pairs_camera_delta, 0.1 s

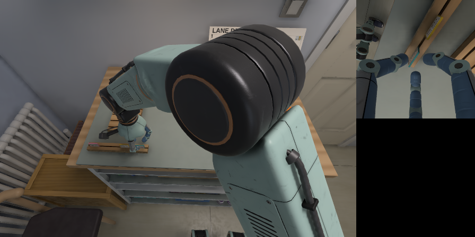R -150 88 658, 1 59 81, 4 -81 59, 27, tips 0 -21 146, 19 11 147, -19 11 147. Base. Head 3 54. Camera 1512, 0 -59 -81

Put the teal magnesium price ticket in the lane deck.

position x=+1 y=+9 z=+15 thumb thumb_x=+0 thumb_y=+0 thumb_z=+0 index index_x=+0 index_y=+0 index_z=+0 middle middle_x=+0 middle_y=+0 middle_z=+0
